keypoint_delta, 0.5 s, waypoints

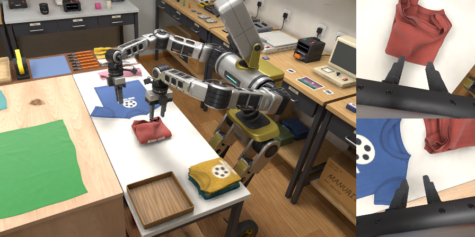R -235 794 1235, 9 98 -19, 43 -21 -88, 31. L -52 792 1119, -8 100 -5, 85 9 51, 44. Base. Camera 1767, 3 58 81, 100 -5 0

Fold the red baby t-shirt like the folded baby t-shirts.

R500500500 L496503473483497533536503475 B500500500
